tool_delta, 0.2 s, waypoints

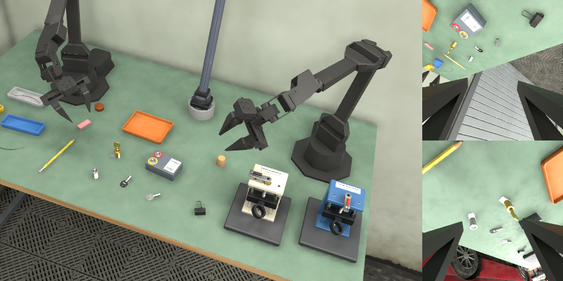R -322 956 1027, 42 88 -23, 77 -21 60, 60. L 119 860 860, -72 69 -8, 34 25 -91, 50. Camera 1106, 7 71 70, 100 -9 0

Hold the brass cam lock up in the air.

R494507560479484457501 L489429597522472533500
